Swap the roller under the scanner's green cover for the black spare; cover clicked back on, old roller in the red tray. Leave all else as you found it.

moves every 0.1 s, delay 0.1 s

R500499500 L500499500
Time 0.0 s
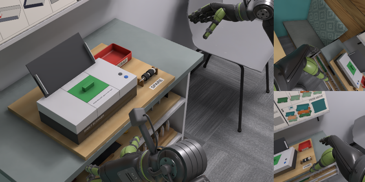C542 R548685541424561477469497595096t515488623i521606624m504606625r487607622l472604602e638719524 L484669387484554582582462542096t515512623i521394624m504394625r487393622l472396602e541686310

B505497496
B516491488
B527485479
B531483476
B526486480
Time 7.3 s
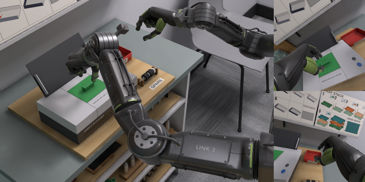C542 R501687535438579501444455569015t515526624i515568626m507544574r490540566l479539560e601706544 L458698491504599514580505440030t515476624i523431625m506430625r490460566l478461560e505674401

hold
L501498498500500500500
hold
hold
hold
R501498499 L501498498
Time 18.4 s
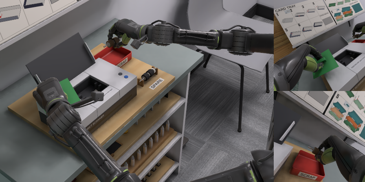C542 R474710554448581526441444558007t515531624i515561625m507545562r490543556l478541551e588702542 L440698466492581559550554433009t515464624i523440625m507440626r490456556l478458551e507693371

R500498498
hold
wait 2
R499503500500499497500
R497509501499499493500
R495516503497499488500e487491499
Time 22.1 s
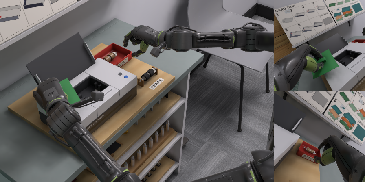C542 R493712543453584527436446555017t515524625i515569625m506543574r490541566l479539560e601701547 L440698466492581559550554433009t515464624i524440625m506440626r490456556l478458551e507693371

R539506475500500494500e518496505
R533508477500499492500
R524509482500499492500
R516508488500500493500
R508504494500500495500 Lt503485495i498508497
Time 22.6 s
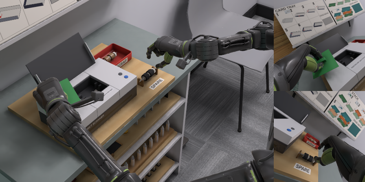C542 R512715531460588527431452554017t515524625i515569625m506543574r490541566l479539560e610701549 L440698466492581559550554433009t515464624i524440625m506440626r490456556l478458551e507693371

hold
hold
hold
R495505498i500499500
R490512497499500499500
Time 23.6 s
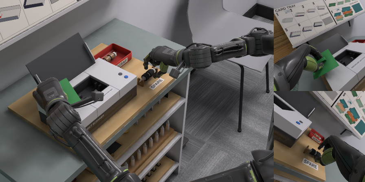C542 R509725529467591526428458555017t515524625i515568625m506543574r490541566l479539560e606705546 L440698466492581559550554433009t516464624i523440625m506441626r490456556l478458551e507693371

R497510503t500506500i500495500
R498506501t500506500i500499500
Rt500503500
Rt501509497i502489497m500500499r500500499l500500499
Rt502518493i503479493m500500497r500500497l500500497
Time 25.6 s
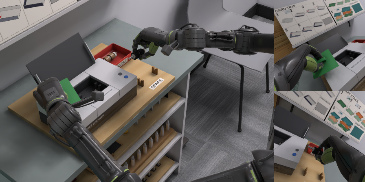C542 R496700523455588517435455561007t515532624i515563625m507545563r490542556l478542551e592702544 L440698466492581559550554433009t516464624i523440625m506441626r490456556l478458551e507693371

R453494469494498484500
R453497469494497483500t501513496i502486496r500501500
R454499469494497483500t502516495i503484494
R456500470494498483500t502518494i503481493
R464505472494498485500t502521492i503479492
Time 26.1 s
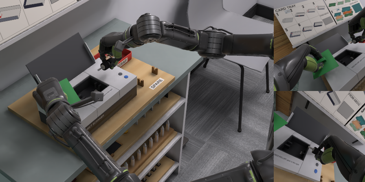C542 R471699506484599505423485561006t515532624i516562625m507545563r490543556l478542551e560692525 L440698465492581559550554433009t516464624i523440625m506441626r490456556l478458551e507693371

R473509476495499487500t502523491i503477491
R482511484496500490500t502524490i504476490
R489509489497500494500
R496505495
R500500499500500500500t502520493i504479492
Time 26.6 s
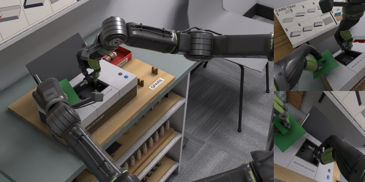C542 R460704495504600497421505561005t515533624i515562625m507545563r490543556l478542551e546682507 L439698465492581559550554433009t516464624i523440625m506441626r490456556l478458551e507693370

Rt501512497i502487496r500501499
Rt501509497i501490497
Rt501510497
hold
R502499502
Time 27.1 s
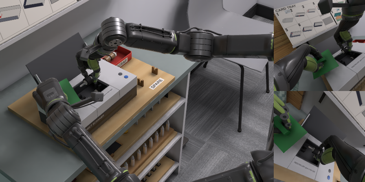C542 R460704495504600497421505561007t515532624i515562625m507545563r490544556l478542551e545681507 L440698465492581559551554433009t516464624i523440625m506441626r490456556l478458551e507693370

R502500502
Lt500484495
hold
hold
R499505498
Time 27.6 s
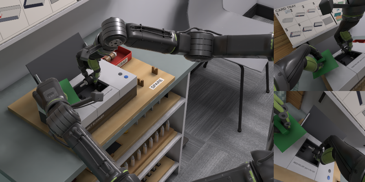C542 R460704496504600497421505561007t515532624i515562625m507545563r490544556l478542551e545682507 L440698465492581559550554433009t515464624i523440625m506441626r490456556l478458551e507693370

R497512495500501500500
R496515494
R497514495500501500500
R499513497
R501512499
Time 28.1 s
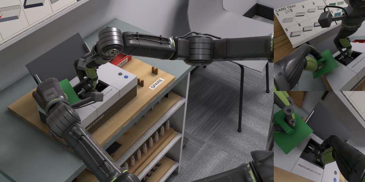C542 R458711493504600497422505562007t515532624i515562625m507545563r490544556l478542551e545684504 L439698465492581559551554433009t515464624i523440625m506441626r490456556l478458551e507693370

R502510501
R502508501
R502509501
R501508500e501501501
R501505500
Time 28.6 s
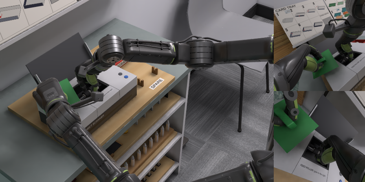C542 R458717493504600497422505562007t515532624i515562625m507545563r490544556l478542551e546687504 L440698465492581559550554433009t515464624i523440625m506441626r490456556l478458551e507693370

Rt502512496i502488496
Rt502515496i503485495
Rt502517495i503483494
Rt502521493i503480493
R502500500t502523491i503478491 Lt502484494
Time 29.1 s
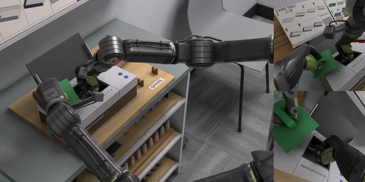C542 R458717493504600497422505562006t515532624i515562625m507545563r490544556l478542551e546687505 L440698465492581559550554433009t515464624i523440625m506441626r490456556l478458551e507693371

R502499500t503524491i504477491
Rt502517494i503483494m500500502r500499502l500500501
Rt501504499i501495499m500499507r500498506l500499503
Rt500495500i500504500r500496507l501497506
Rt500494500i500505500m500499509r500498507l501498507
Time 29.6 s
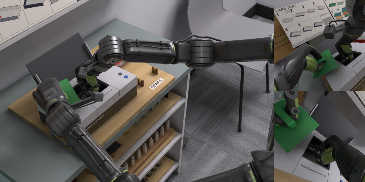C542 R458717493504600497422505562006t515532624i515563625m507544567r490542559l478541553e546687505 L440698465492581559550554433009t515464624i523440625m506441626r490456556l478458551e507693371

Rt500494500i499505500r500499505
R501497500t500495501i499505501
R501489501t500498500i499502500r500500502l500500501
R502481501
R504477502t500501500i500499500
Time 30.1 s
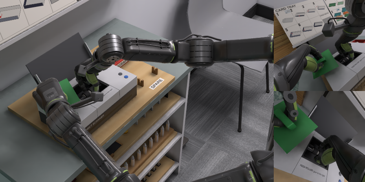C542 R458715493504600497422505562016t515525624i515569626m507543574r490540566l479539559e546686505 L440698465492581559550554433009t515464624i523440625m506441626r490456556l478458551e507693370

R505476504
R506478506500499500500
R506482507
R504489505
hold
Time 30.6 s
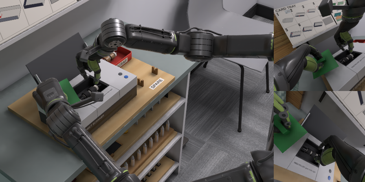C542 R460704496504600497421505561015t515526624i515568626m507543574r490540566l479539559e545682507 L440698465492581559550554433009t515464624i523440625m506441626r490456556l478458551e507693370

hold
hold
R502499500
R503498501
R507493505499500504500
R513487509499500508500
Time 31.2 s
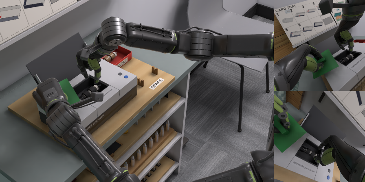C542 R460703496504600497421505561015t515526624i515568626m507543574r490540566l479539559e545681507 L440698465492581559550554433009t515464624i523440625m506441626r490456556l478458551e507693370

R520481515499501512500
R527477519499501515500 L503498502
R534477526500502517500e531517539 L505499506498499499500
R540480530501503517500 L508500512495497497500
R544483533501504517500 L513500519492495495500
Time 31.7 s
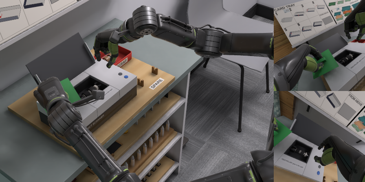C542 R475692508474597497425482563015t515526624i515568626m507543574r490540566l479539559e561692528 L441699468493583556553551432009t515464624i523440625m506441626r490456556l478458551e506692372

R545486535501504517500 L516501523490493494500
R545488536501504517500 L517501527489492494500e494483521
R544489534501504517500 L518502530488492493500
R540489531501504516500 L519503530487491492500
R535490526501504513500 L519504529487491492500
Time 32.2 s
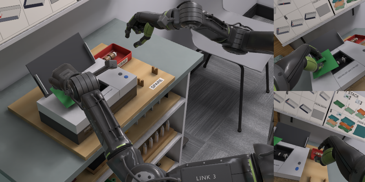C542 R497685526445583501439459568015t515526624i515568626m507543574r490540566l479539559e590700544 L450701482497593536568528432009t515464624i523440625m506441626r490456556l478458551e504684384

R527492519501503510500 L517506527489492494500
R518494513501502507500 L516508523490493495500
R509496506 L513509516492495495500
R503498501500500501500 L509506511495497497500
L505504505498498499500
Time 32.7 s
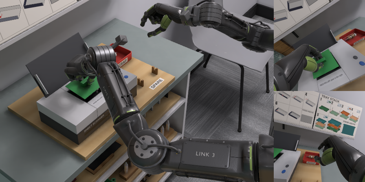C542 R505683533436577504446452569015t515526624i515568626m507543574r490540566l479539559e603701548 L457705492503598521577511437009t515464624i523440625m506441626r490456556l478458551e505679398

hold
L501499499500500500500
hold
L501498499
hold
hold
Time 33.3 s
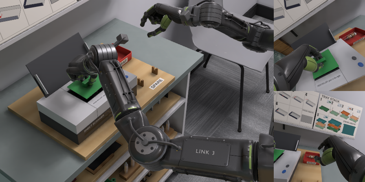C542 R505683533436577504446452569015t515526624i515568626m507543574r490540566l479539559e603701548 L458706494503598519578510438009t515464624i523440625m506441626r490456556l478458551e506678401

R500499498 L500498497
R500499497
hold
hold
hold
L500503499
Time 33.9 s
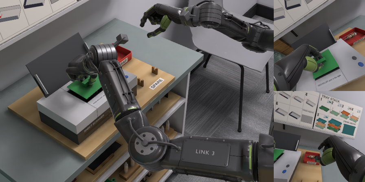C542 R505683533436577504446452569015t515526624i515568626m507543574r490540566l479539559e603701547 L458706493503598519578510438009t515464624i523440625m506441626r490456556l478458551e506678400

L500508499501500499500
L501508498
L501505498
L501502497
L501500495
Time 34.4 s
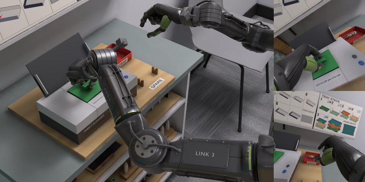C542 R505683533436577504446452569015t515526624i515568626m507543574r490540566l479539559e603701547 L458709493504598520578509438009t515464624i523440625m506441626r490456556l478458551e506680400

L501500495498500500500
L501501496496500500500
L500502498496500499500
L500504499497500499500
L501509499
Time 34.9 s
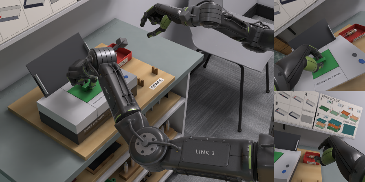C542 R505683533436577504446452569015t515526624i515568626m507543574r490540566l479539559e603701547 L458710492505599516578506437009t515464624i523439625m507440626r490456556l478458551e506680401

L500515499
L500521499
L500525499i499507498m499509497
L500527499
hold
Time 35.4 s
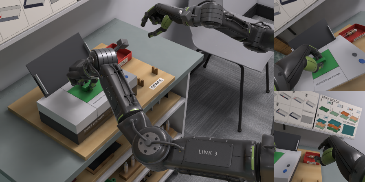C542 R505682532436577504446452569015t515526624i515568626m507543574r490540566l479539559e602701547 L458710493503598517577508437009t515464624i523439625m506440625r490456556l478458551e507680402

L500521498
L500514498
L500508498
L500502498e498495500
Re500497502 L501498498e499494501
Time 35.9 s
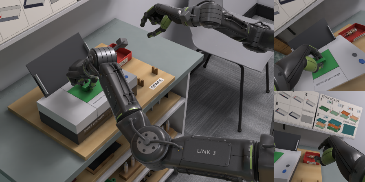C542 R505683533436577504446452569015t515526624i515568626m507543574r490540566l479539559e603702547 L458710493504599516578506437009t515464624i523440625m506441625r490456556l478458551e507680402

L501495498
L501495498
R502498498 L501495498500500500500
hold
hold
Lt501488496i499505498m500507497
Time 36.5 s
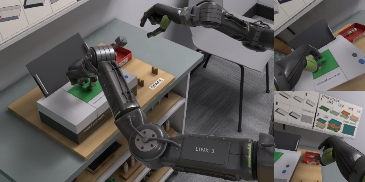C542 R505683533436577504446452569015t515526624i515568626m507543574r490540566l479539559e603701548 L458710493505599515578505437009t515465624i523440625m506440626r490456556l478458551e506678402

Lt500496499i500502500m500502499
Lt500501500i500499500m500499500
Lt500503500i500497500m500497500
Lt500504500i500496500m500496500
Li500497500
Lt500503500i500499500m500497500r500501502l500501501
Lm500499499r500501503l500502503
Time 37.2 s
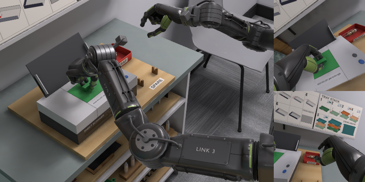C542 R505683533436577504446452569015t515526624i515568626m507543574r490540566l479539559e603701548 L458708493505599515578505437017t515469624i524436625m506436626r490456556l478458551e506678402

L501498499t500506500i500496500m500495499r500503506l501502506
L501491498t500506500i500495500r500501503l500501504
L501481497501500500500r500503504
L500473490504499501500r500502503l500500502
L499470481507498503500r500502503
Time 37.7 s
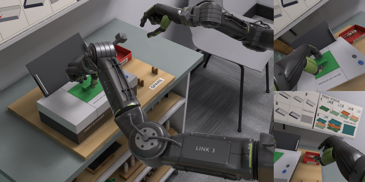C542 R505683533436577504446452569015t515526624i515568626m507543574r490540566l479539559e603701548 L458705492505599515578505437029t515475624i524431625m506431625r490459561l478460556e506676402

L498473471511496505500r500500502
L498479464514495505500r500500502l500500502
L498483461515495505500r500499501
L498484461515495505500r500499501e501515452
L498485463515495506500r500499501l501501501
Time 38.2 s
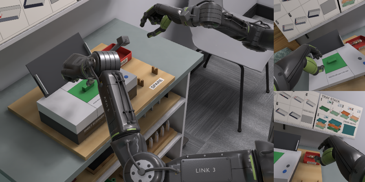C542 R505683532436577504446452569015t515526624i515568626m507543574r490540566l479539559e603701548 L456692478495593535581525446030t515476624i524431625m506431625r490461565l478460559e503682381

L498485464515496505500
L498487468513496505500
L498488472511496504500
L499491479508498503500
L500494485506499502500
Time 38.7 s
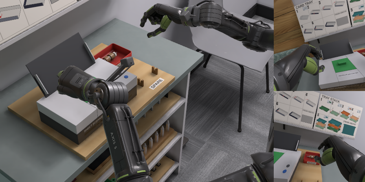C542 R505683532436577504446452569015t515526624i515568626m507543574r490540566l479539559e603701548 L454684461482580557581544462030t515476624i524431625m506431625r490460566l479461560e507689359

L500497492503499501500
hold
L501499500
hold
hold
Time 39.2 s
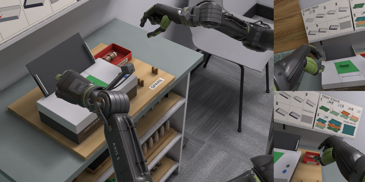C542 R505683533436577504446452569015t515526624i515568626m507543574r490540566l479539559e603701548 L454683457480577561581548466030t515476624i524431625m506431625r490460566l479461560e509691355

hold
hold
L500500500
hold
hold
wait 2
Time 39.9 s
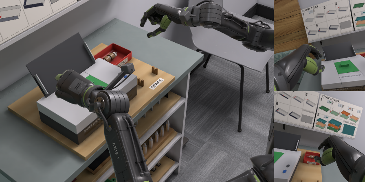C542 R505683533436577504446452569015t515526624i515568626m507543574r490540566l479539559e603701548 L454683458480577560581548466030t515476624i524431625m506431625r490460566l479461560e509691356

hold
hold
hold
hold
hold
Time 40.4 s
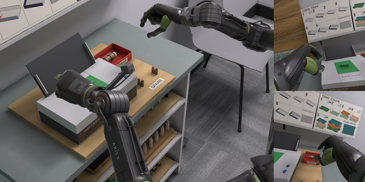C542 R505683533436577504446452569015t515526624i515568626m507543574r490540566l479539559e603701548 L454683458480577560581548466030t515476624i524431625m506431625r490460566l479461560e509691356

done
